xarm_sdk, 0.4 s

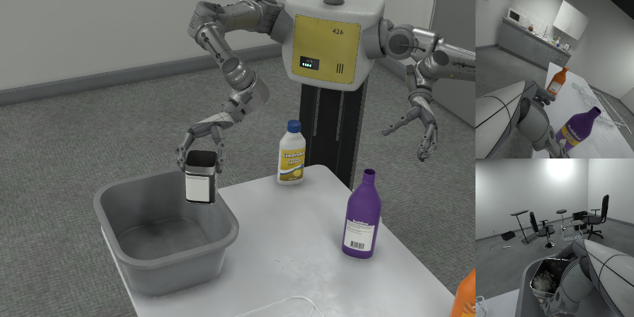R 886 -113 290, 68 19 -71, 27 -96 0, 68, tips 12 8 134, 25 92 136, 7 92 136, -11 92 132. L 528 329 261, 74 -47 -49, -49 -87 9, 104, tips 9 10 133, 25 -112 135, 6 -113 135, -11 -113 131. Camera 2106 429 1200, -78 -29 -55, -36 93 2
right.set_servo_cartesian([885.8, -113.0, 290.1, 179.9, -44.5, 15.5])
right.set_gripper_position(560)
right.move_thumb(11.5, 7.6, 133.9)
right.move_index(25.0, 91.9, 135.7)
right.move_middle(6.5, 92.3, 135.5)
right.move_ring(-11.2, 92.4, 131.5)
left.set_servo_cartesian([527.6, 329.5, 261.0, 169.2, -60.2, -19.9])
left.set_gripper_position(850)
left.move_thumb(8.8, 9.9, 133.1)
left.move_index(24.9, -112.5, 134.8)
left.move_middle(6.5, -112.5, 135.3)
left.move_ring(-11.4, -113.3, 131.3)

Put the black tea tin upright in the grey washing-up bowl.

right.set_servo_cartesian([931.3, -205.3, 269.4, 179.6, -44.5, 19.0])
right.set_gripper_position(440)
right.move_thumb(11.5, 31.6, 131.9)
right.move_index(23.7, 80.3, 134.5)
right.move_middle(6.4, 85.3, 135.0)
right.move_ring(-11.1, 88.9, 131.4)
left.set_servo_cartesian([527.5, 329.8, 261.0, 169.4, -60.3, -20.1])
